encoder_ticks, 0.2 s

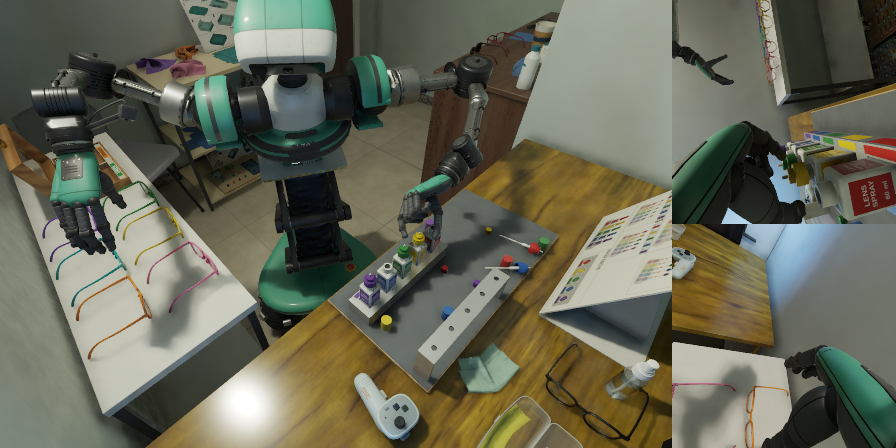R joints 56 119 -20 119 110 -63 19, 444 -398 277, 0 0 -100, 100 0 0, 96, tips 15 -12 123, 21 106 124, 4 106 125, -13 107 122, -28 104 102. L joints 77 94 -70 128 140 -29 -123, 500 208 136, 78 -26 -57, 26 96 -8, 34, tips 15 -13 124, 15 -80 126, 6 -43 74, -10 -40 65, -21 -39 60. Torso joints 136. Base. Camera 987 -66 706, -70 12 -70, 22 97 -5
2686,3402,1819,3407,3296,1330,2260,96,15,-12,123,21,106,124,4,106,125,-13,107,122,-28,104,102,2929,3121,1256,3501,3637,1715,644,34,15,-13,124,15,-80,126,6,-43,74,-10,-40,65,-21,-39,60,136,0,0,2048

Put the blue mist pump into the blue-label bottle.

2684,3401,1821,3406,3295,1330,2261,96,15,-12,123,21,106,124,4,106,125,-13,107,122,-28,104,102,2950,3118,1345,3473,3492,1622,935,34,15,-13,124,15,-80,125,6,-43,75,-10,-40,66,-21,-39,59,136,0,0,2048
